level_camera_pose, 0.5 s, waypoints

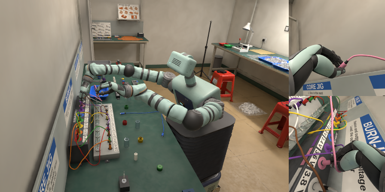R -365 588 1086, -32 95 -4, -8 -7 -99, 0, tips 12 33 105, 21 45 106, 5 40 104. L -189 393 800, -91 37 -17, 23 83 51, 7, tips 14 -28 104, 20 -48 105, 7 -46 104. Base. Camera 747, 2 45 89, 100 -5 0
R409647522468595496492493401000t500500500i500500500m500500500 L453598450409537483523583551007t500500500i500500500m500500500 B500500500

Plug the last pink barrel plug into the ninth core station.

R408649522468595496492493401000t502512496i498492497m499497498 L453598450409537483524583551000t501483494i499503499m498510495
